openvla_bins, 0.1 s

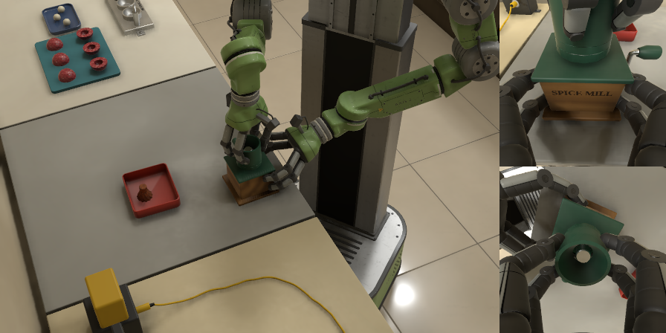R -3 -39 1529, 4 70 71, -67 54 -50, 37, tips 19 -26 146, 18 27 146, -18 26 146, -18 -26 146. L 29 4 1592, -84 54 0, -41 -64 65, 77, tips 18 46 146, 18 -47 146, -18 -47 146, -18 46 146. Base. Camera 2002, -4 -70 -71

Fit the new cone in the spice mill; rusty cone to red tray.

128 128 128 128 129 130 47 129 118 133 127 142 134 127 142 134 127 114 135 128 128 128 128 128 128 126 128 128 128 128 128 128 128 128 128 128 128 128 128 128 128
